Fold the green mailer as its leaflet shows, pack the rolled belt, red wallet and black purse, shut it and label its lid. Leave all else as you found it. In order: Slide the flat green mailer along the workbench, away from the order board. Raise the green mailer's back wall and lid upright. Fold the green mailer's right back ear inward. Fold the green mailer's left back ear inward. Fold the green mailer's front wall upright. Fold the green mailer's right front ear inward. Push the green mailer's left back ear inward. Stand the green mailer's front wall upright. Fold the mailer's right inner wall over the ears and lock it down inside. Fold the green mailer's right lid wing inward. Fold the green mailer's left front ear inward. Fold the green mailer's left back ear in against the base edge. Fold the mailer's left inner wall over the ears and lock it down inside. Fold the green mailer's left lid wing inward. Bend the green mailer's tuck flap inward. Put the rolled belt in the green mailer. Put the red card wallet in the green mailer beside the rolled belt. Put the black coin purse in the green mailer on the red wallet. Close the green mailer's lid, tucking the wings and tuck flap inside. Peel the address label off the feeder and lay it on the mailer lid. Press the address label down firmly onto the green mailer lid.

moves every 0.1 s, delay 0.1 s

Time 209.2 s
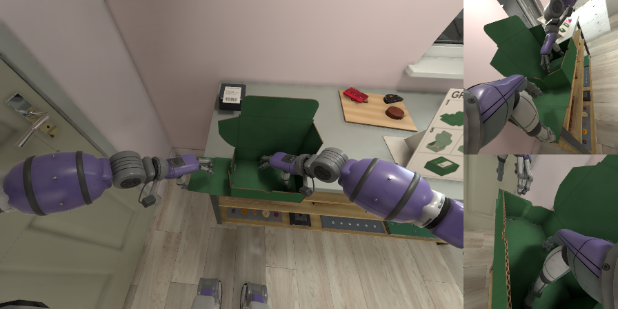C555 R538640329497600503427496569096t515484620i524605624m506606625r490541566e605570259 L471629319520597515421524444075t515496625i524407626m506405625r490460566e385557261 E505555

L497496480506491491500i500510500m500511500
L499499482507492491500t500483498i499507500m500505499r500500499e501517454
L499503483508492491500t500499500i500502500m500502500r500500499
L499508485510491491500t500499500i500502500m500502500
L498515487511491490500t500507501r500500501
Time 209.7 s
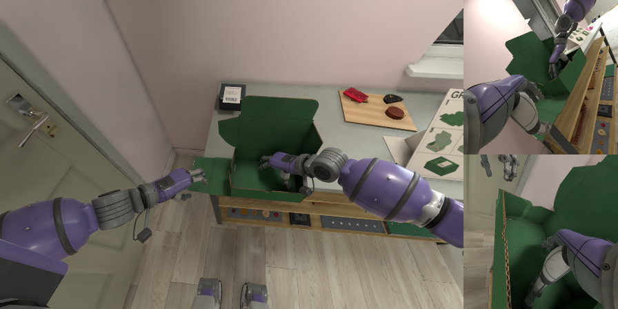C555 R538640329497600503427496569096t515484620i524605624m506606625r490541566e605570260 L471628310532589531436545438053t515483624i523416625m506416625r490460565e387569234 E505555

L498520488513492490500r500500501
Rm500488503 L499522489513493490500
L500522489513493489500
L501521490514493489500
L503523491513493490500
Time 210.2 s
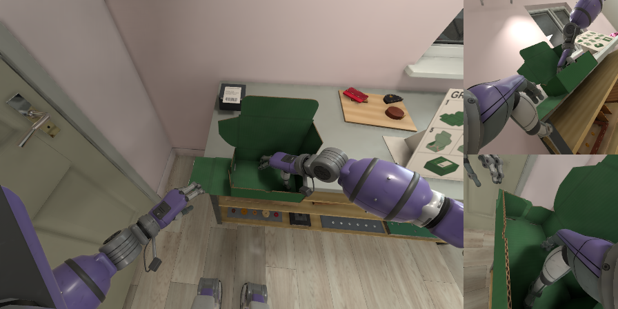C555 R538640329497600503427496569096t515484620i524605624m506607625r490541566e605570260 L470637304542572555456570444055t515488625i524418625m506418625r490460566e413585206 E505555

L506530494511494491500
L509537498508496493500
Rm501488502 L512541502504498497500
L513541507
Rt501500500 L513532517
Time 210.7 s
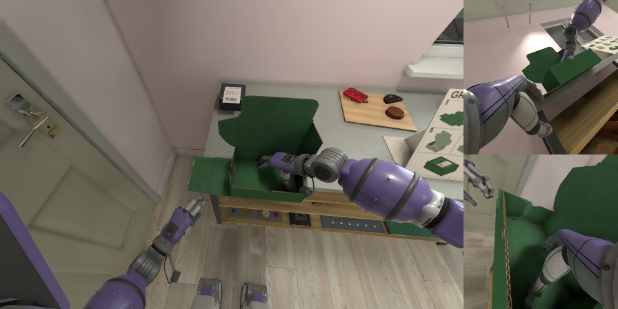C555 R538640329497600503427496569096t515484620i524605624m506607625r490541566e605570260 L475655303545557569469582453055t515488625i524418625m506418625r490460566e434597212 E505555

L512519525
L511508526
L507500522
L501488513499501500500
L497477505
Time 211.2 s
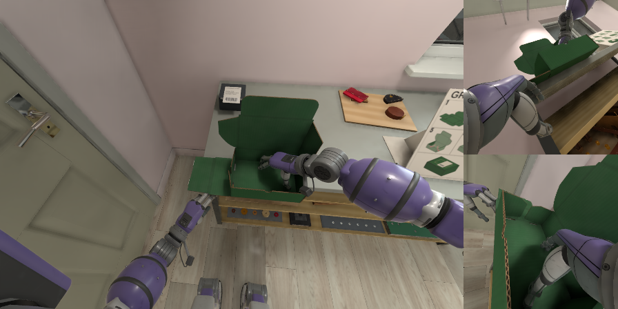C555 R538640329497600503428496569096t515484620i524605624m507606625r490541566e605570260 L480661315545557569469582452055t515488625i524418625m506418625r490460566e437600223 E505555

L497471502499503500500m501500500e483493484
Rt500500501 L499468503499505501500
L502466503499506501500
Rm500488502 L505466503498507502500m500498500
L504467504497508503500
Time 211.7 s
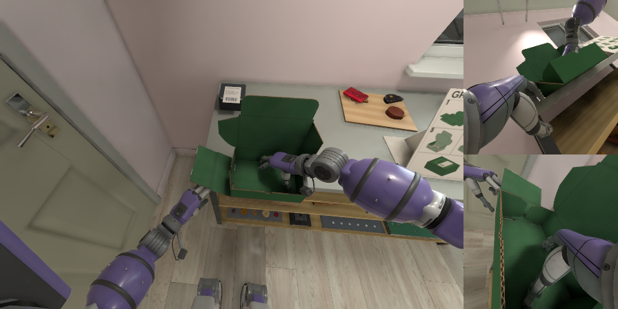C555 R539640329497600503428496569096t515483621i524605624m507606625r490541566e605569259 L480644315549559564464581453055t515488625i524419626m507419625r490460566e424595217 E505555

Rt500501500 L502468505497510502500
L498470506497511502500
L496472507497511502500
L496474507498511503500
Rm500489502 L497477507498510504500
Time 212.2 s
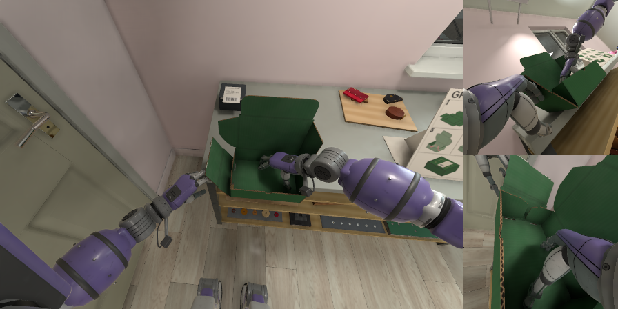C555 R539640329498600503427496569096t515483620i524605624m506606625r490541566e606569259 L480628318557565550451576457055t515488625i523419625m507418625r490460566e403585229 E505555

L497481506497509503500
L498485505498507502500i501498500
L499492503499504501500
hold
Li500498500
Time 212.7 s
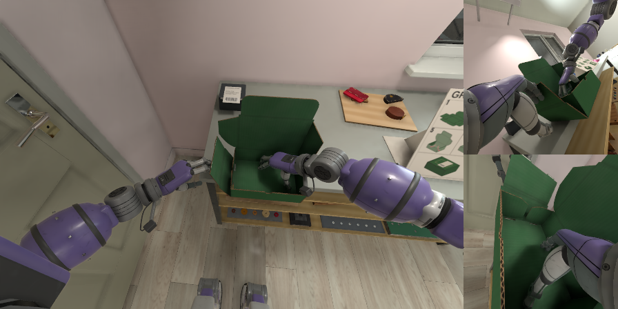C555 R538640329497600503427496569096t515484620i524605624m506606625r490541566e605569259 L478621319559569541443572461055t515488625i524419625m507418625r490460566e395578238 E505555

hold
Rt500501500m500489503 L501500502500501500500
L503501505500505500500
L505501509500508500500
L506501511500510499500
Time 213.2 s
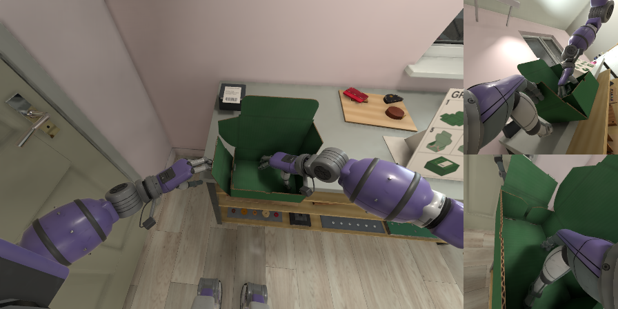C555 R539640329497600503427496569096t515484620i524605624m506607625r490541566e605569260 L480621321562569537441572464055t515488625i524418625m507418625r490460566e394578243 E505555

L506501511501511499500
L506501511501511499500
L507501510500511499500
L509502509500512498500
Rm500488502 L511502509500512498500
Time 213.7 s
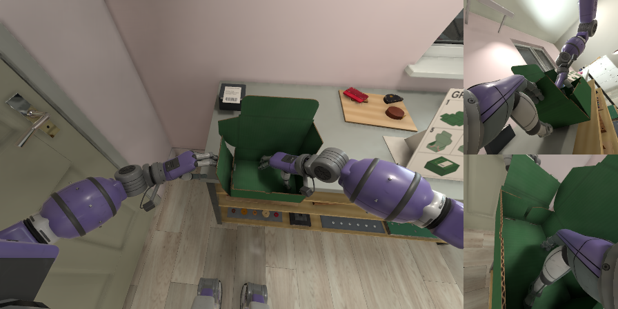C555 R539640329497600504427496569096t515484620i524605624m506607625r490541566e606569259 L483621326571566524437575478055t515488625i524418625m507418625r490460566e398578256 E505555

L513501508500511498500
L515501507500511498500
L516501506501511498500
L517501506501510499500
L521501506500511499500
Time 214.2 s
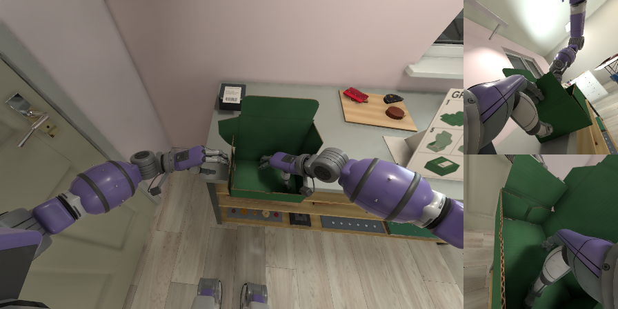C555 R538640329497600504427496569096t515484620i524605624m506606625r490541566e606569259 L491622329577563510437577492056t515488625i524418625m507418625r490460566e406581268 E505555

L524501505500511501500
L528501504500510503500
Rm501490502 L527501503500508506500
L519502502500506510500i500496500
Rm501492502 L510502501500504514500
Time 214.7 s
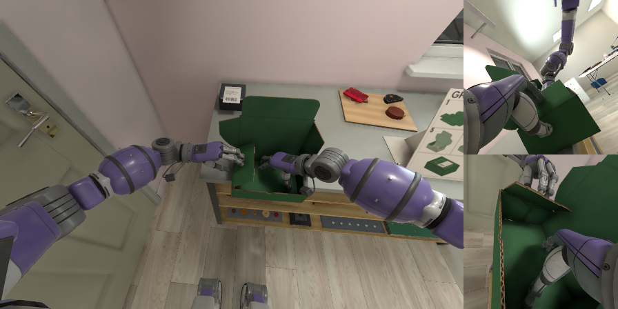C555 R539640329497600504428496569096t515484620i524605624m506604625r490541566e605569259 L503622330572569497431572503056t515488625i524417625m507418625r490460566e414580279 E505555

Rm501492502 L506502500501503516500i499500500
L506502500501503517500i500502500
Rm501493502 L506503501501502516500
L505505501501502516500
L504506501501501516500
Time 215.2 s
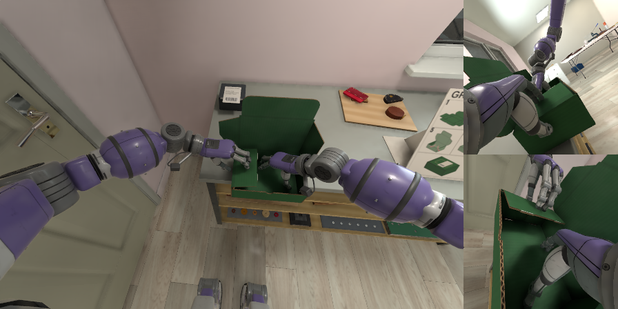C555 R539640329497600504428496569096t515484620i524605624m506605625r490541566e606569259 L505624330549587496413549508055t515488625i524418625m506418625r490460566e412571287 E505555

Rm501493502 L505507500501500517500m500500501
Rm502494502 L505507500502500517500
L505507500502500515500
L504507501501500513500
Rm501494502 L503507501501500512500m499501500
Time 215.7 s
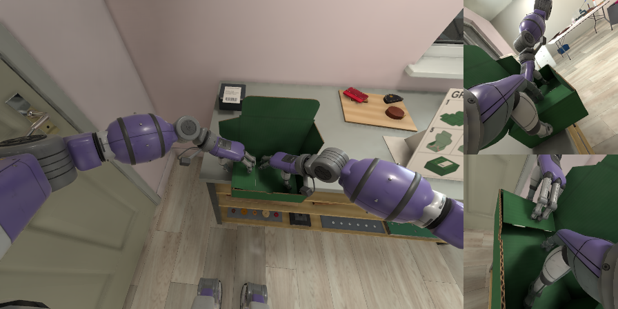C555 R539640329498600504428496569096t515484620i524605624m506605625r490541566e605569259 L506628330523597498403523509055t515488625i524418625m507418626r490460566e415563296 E505555

Rm501495502 L503507500501500511500
L502506500500500509500
L501504501500500505500
Rm501495502 L500502501
hold
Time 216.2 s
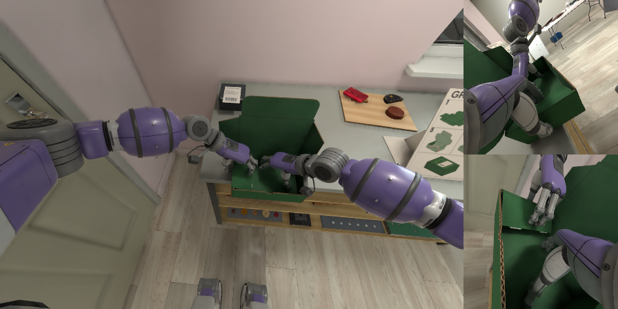C555 R539640329497600504428496569096t515484620i524605624m506605625r490541566e605569259 L506630330511599499401511509055t515488625i524418625m506418625r490460566e418559300 E505555

Rm501496502 Lm501501500
L500501500500500502500t500497500m501501500
L503502499500499507500t500496500m501500500
L505502498501499512500t500495500
L504503499501500513500t500496500
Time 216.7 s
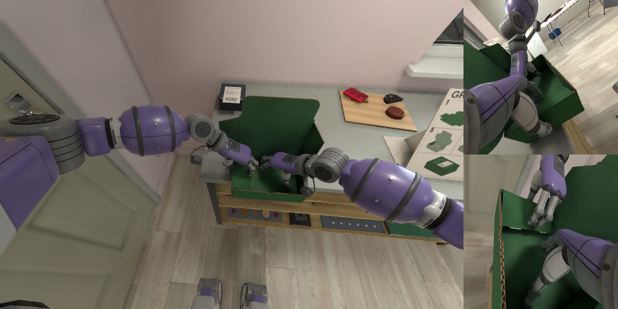C555 R539640329498600504428496569096t515485620i524605624m506605625r490541566e606569259 L507630329502600500400502508052t515485625i524418625m506417625r490460566e421557303 E505555

Rm501497502 L502504500501500512500t500496500
L501505501501500510500t500493499i500504500m500504499r500500499
L500506501500500508500r500500498
L499507501500500507500t500494499i499504500m500505500
L498509501501500507500t500492499i499504500m500505500r500500498
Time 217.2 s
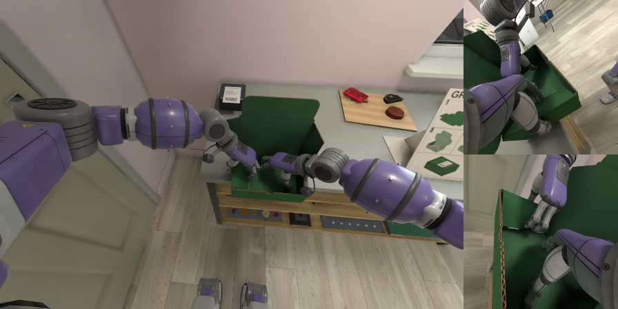C555 R539640329498600504428496569096t515485620i524605624m506606625r490541566e606569259 L507632329484599501402484508046t515481624i524421625m507420625r490460565e428554307 E505555

Rm501497502 L498510501501500507500t501491499i499505500m500505500r500500498
L498510501500500507500t501490499i500505500m500504500
L498510501500500507500t501490498i500506499m500505499r500499498
Rm501498502 L498510501501500507500t500489498i500506499m500505499
L499507500501500506500t500489498i500506499m499506499
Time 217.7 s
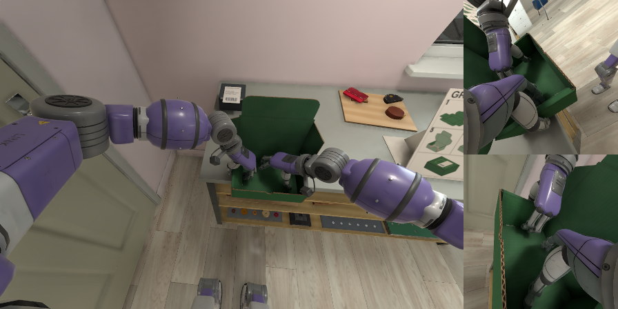C555 R539640329498600504428496569096t515485620i524605624m506606626r490541566e606569259 L505637329472596502404471508031t516474623i523429624m507427624r490459562e433554309 E505555

L499504501500500504500t500489498i500505500
L499504501500500503500t500487497i500506499m500505499r500500499
Rm501498501 Lt500486497
L498503501500500500500t500485496i499507499m500506499
L497502501t500484496i499508499
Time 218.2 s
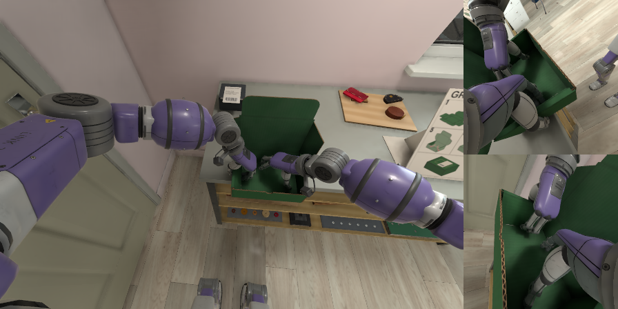C555 R539640329497600504428496569096t515485620i524605624m506606625r490541566e606569259 L505637330470595503405470507029t515473623i524429624m507428624r490459561e433554309 E505555

L497500501499501499500m499507499r500500499
L497499501t501484496i499509499m499508498
L498498501500500500500t501482495i499512498m500510497
L498498501t501481494i499513497m500512496
L498499501t501480494i499514497m500512496r500500499
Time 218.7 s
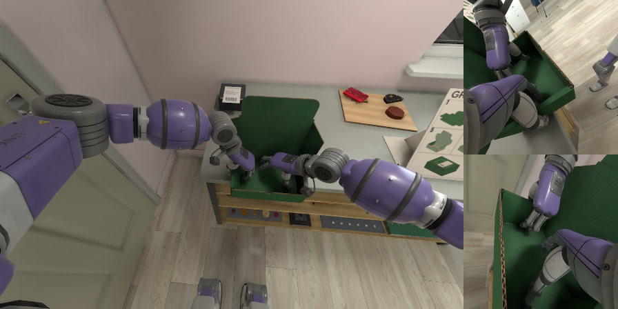C555 R539640328497600503428496569096t515485620i524605624m507607625r490541566e606569259 L503637329471596502405471508023t515469623i523431625m506431625r490458560e432554308 E505555

L498501501t501479493i499513497m500512496
L499503501500500501500i499513496m500512495
Rm501497502 L499505500t501477491i499512496m499511496
L499505500t501475491i499511497
L498504500t502475490m499509497
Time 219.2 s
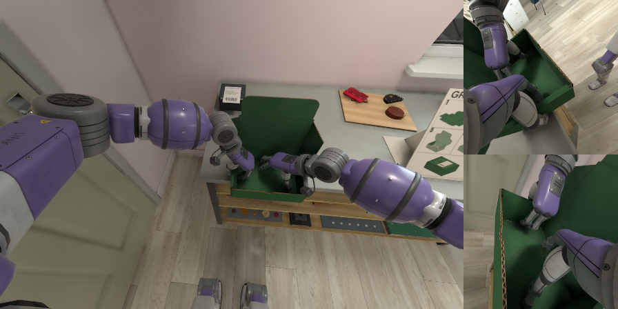C555 R539640329498600503428496569096t515485620i524605624m506607625r490541566e606569259 L503637330469595503405469508013t515466623i523439624m506438623r490458558e432554309 E505555

L498502501t502473489i499509497m500509497r499500500
L499501501t502472488i499510497m500509497
L499500501t502471487i498511496m500509496r500501499
Rm501496502 L499498501499499497500t503470487i498510497m500509497
L500497501499499496500t503469486m500508497r501501499
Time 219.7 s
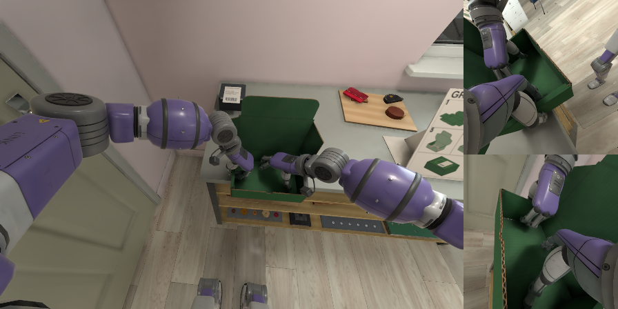C555 R539640329497600503428496569096t515485620i524605624m507607625r490541566e605569259 L502636329469595503405469509005t515464623i522444623m506443622r489456559e432553308 E505555

L500496501500499496500t504468485i499509497r500501499
Lt504467483m499509495
Lt504466483i499510496m499510495r500501499
L501497501t504466482m499511494
Lt504465481i498511495
Rm500495502 L501496501500499497500t503468483i498510496r500501499
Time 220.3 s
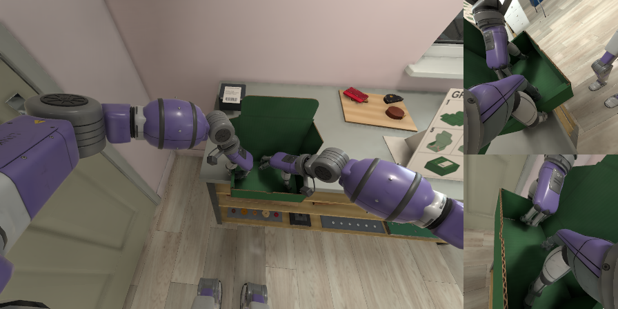C555 R539640329498600503428496569096t515485620i524605624m507607625r490541566e606569259 L502636329471596503405471509005t515463623i523443623m506443622r489455560e430553308 E505555

L501493501499499495500t502474488i499506498m499508496
L500490501499499492500t501479491i500504499m500506497r500501499
L500488501500499490500t501482493i500502499m500503498r500501499
Rm499495502 L499488501500499489500t500484494i501500500m500501499r500501499
Rm498495502 L499490501499498486500t500485495i500498501m500499500
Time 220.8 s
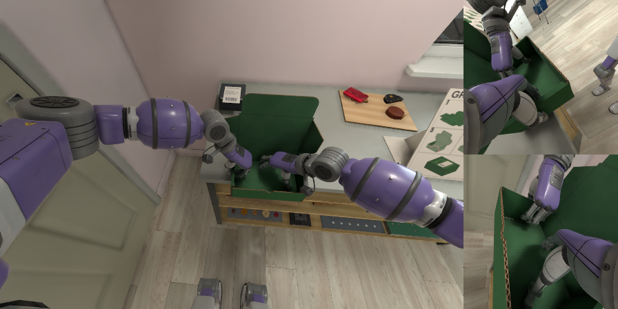C555 R538639329497600503427496569096t514484620i524605624m508607625r490541566e606569259 L502633329480598501402480509006t515465624i523444623m506445621r489453562e425554306 E505555

L498492502499498483500t499485495i501497501r500501498
L497494502499499482500t502484494i499501499m500498501
Rt501501502m499495502 L498497500499500484500t501485495i499506498m500504499r500501498
Rt501502502 L499498500499499486500t502488496
Rt501501501 L500500500499499490500m500506498
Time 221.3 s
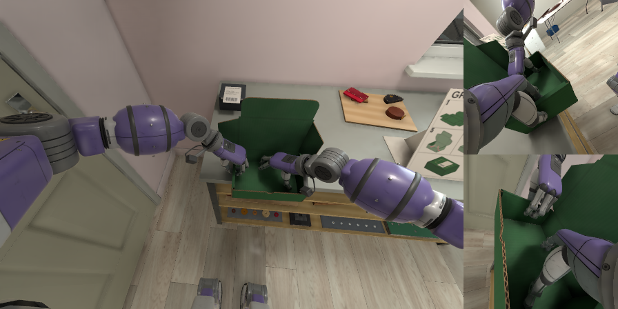C555 R539640329498600503427496569096t514484621i524605624m506607625r490541566e606569259 L502631330507600500401507509006t515463623i523442624m506442623r489454560e416559299 E505555

Rm500494502 L500504500499500494500i499505499r501501499
L501508500i500504499r501501499
Rt501501500 L501512499r500501498
Rt501500500 L501515499t501488496
L500517499t501487496i499503499m500502500
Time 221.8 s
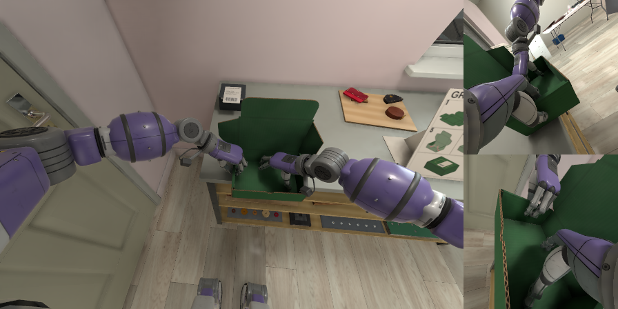C555 R539640329498600503427496569096t514484621i524605624m506607625r490541566e606569260 L502632330515599499401515508005t516464624i524443624m506444623r489455558e415562297 E505555

Rm500493502 L500519498r500501499
hold
Rt502500500 L500517498
Rm501492502 L501517498r501501499
L502517498
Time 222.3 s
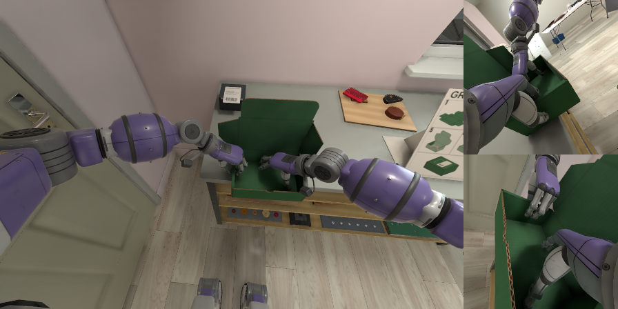C555 R539640329498600503427496569096t514484621i524605624m505607625r490541566e606570260 L503632331515599501401515509006t517465624i523444624m506444623r489456556e416562298 E505555

Rm502492502 L500516498
L498516498
L496516498
L495516498
Rm502491502 L497516498t500484495
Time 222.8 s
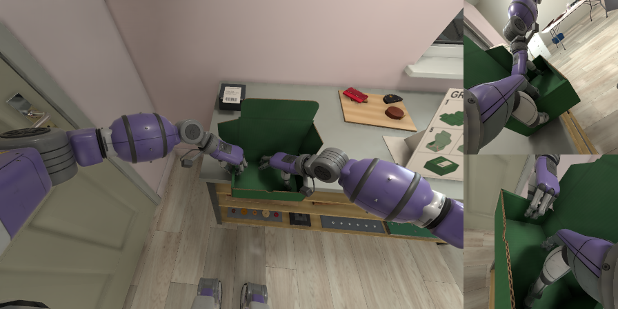C555 R539640329498600503428496569096t515484621i524605624m506608625r490541566e605570260 L502632331515599502402515509006t517466624i523445624m506445623r490456556e415562297 E505555

L499516498
hold
Rm501490502
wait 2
L498509498t500490497
L498503498t500498499i500501500
Rm502490503 L499499498t500501500i500499500m500499500r500500499
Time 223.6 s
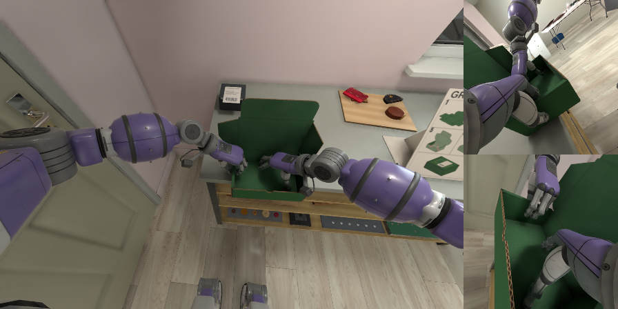C555 R539640329498600503428496569096t515484620i524605624m506607625r490541566e605569260 L502632330514599501401514509006t517466624i523444624m506444623r490456556e415561297 E505555

L499495498498499501500t500502500i500499500m500499500r500500499
Rm501490503 L499494498t500502500i500498500m500498500r500499500
L500497500499500501500t500503500i500498500m500497500r500500501
Rt500501500m500490502 L501499500499500502500t500507500i500492500m500492500r500501503
L502499500t499512500i500486501m500486501r500503506
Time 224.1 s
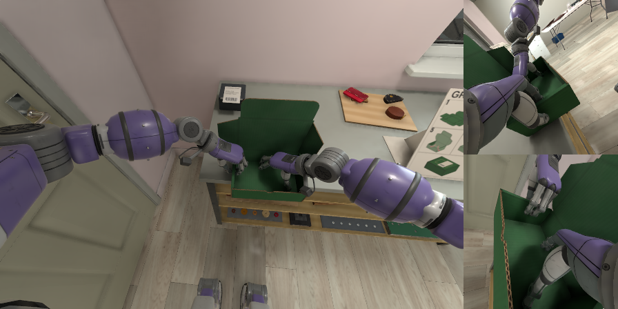C555 R539640329498600503428496569096t516483620i524605624m507607625r490541566e606569259 L502630330513599499401513508013t516469624i523441624m506441624r490456556e415559298 E505555

Rt499501500 L503499499500500501500t499515500i501481501m500482501r500503506
Rt499500500 L502499500500500501500t499517500i501480501m500481501r500502506
Lt500517500i501482500m500482501r500501504
L501501500t500512500i500488500r500501503
Rt499500500
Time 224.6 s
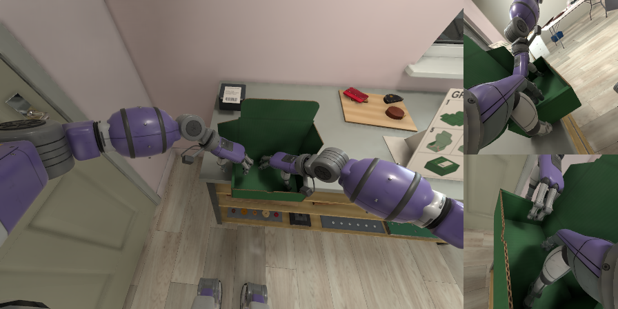C555 R539640329498600503428496569096t515483620i524605624m507606625r490541566e605569259 L503629330511599499401511508062t515491625i524414626m506415625r490459564e415559299 E505555

Rm500491502 Lr500500501
L500501500r500500501
hold
L500495496
L499485490
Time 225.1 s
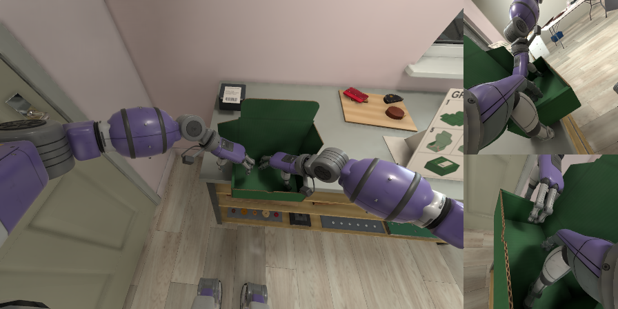C555 R539640329497600503428496569096t515483620i524605624m506606625r490541566e605569259 L503628329511599499401511508070t515496624i524411625m506411625r490460566e415558299 E505555

Rm500491502 L496477487500500499500
L491475488500498496500
L484482496500496491500
L476494507500494486500
L472503516501492484500
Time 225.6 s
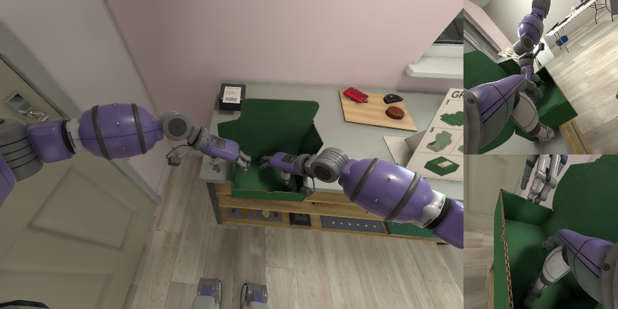C555 R539640329497600503428496569096t515483620i524605624m506606625r490541566e605569259 L497618326523597501403523503070t515496624i524411625m506411625r490460566e403555291 E505555

L470506519501491483500
L469506520501491483500
L469506519501491483500
L469506520501491483500
L470506519502491483500
